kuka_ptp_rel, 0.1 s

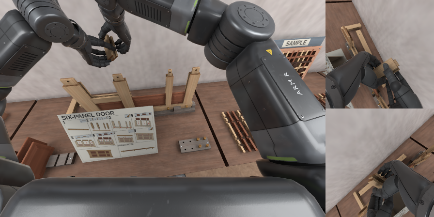R joints 107 -9 -82 61 77 -78 141, 536 214 466, 18 76 -63, 61 -59 -54, 48, tips 15 15 124, 21 78 125, 4 79 125, -12 79 121, -28 81 109. L joints 83 54 -57 117 64 -96 160, 509 217 442, 64 -57 -52, -22 -78 59, 31, tips 14 -23 124, 21 -69 125, 4 -69 124, -12 -69 122, -27 -68 109. Torso joints 388. Base. Head 0 55. Camera 64 1 671, 57 0 -82, 0 -100 0

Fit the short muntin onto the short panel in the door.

R: PTP_REL {A1 0.24, A2 0.01, A3 -0.37, A4 -0.02, A5 0.40, A6 0.23, A7 0.05}
R: GRIP(48.2)
L: GRIP(16.1)
